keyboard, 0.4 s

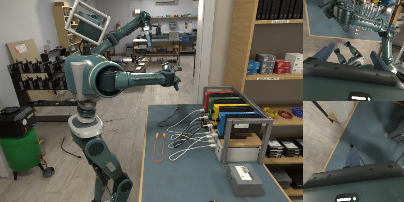R 180 502 1402, 39 87 31, 62 0 -78, 0. L -11 185 1342, 16 90 -41, -9 -40 -91, 110. Base. Camera 1514, -1 39 92, 100 3 0

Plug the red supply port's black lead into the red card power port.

R> f15 w2 q2 z26
